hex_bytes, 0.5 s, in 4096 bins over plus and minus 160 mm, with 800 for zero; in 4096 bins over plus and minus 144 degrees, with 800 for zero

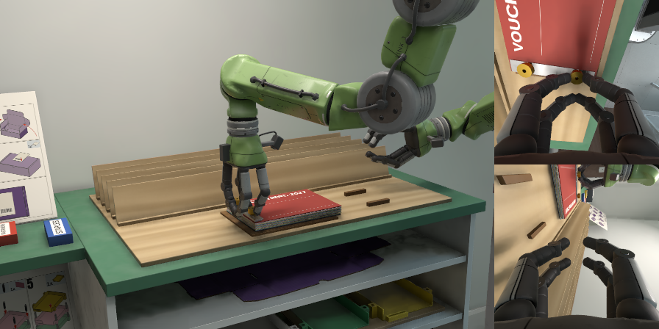R 284 326 1347, -96 21 -17, -20 -98 -9, 19, tips 18 -17 147, 18 17 147, -18 17 147, -18 -18 147. L -15 380 1106, 0 100 0, 53 0 -85, 13, tips 19 14 146, 18 -15 145, -18 -6 145, -18 4 146. Base. Camera 1257, -1 25 97, 100 3 0

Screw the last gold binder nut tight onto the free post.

800800800800800800D9780080080080080080080080080080080080087773B801804803B6FFFF800800800800800800800800800800800800800800800
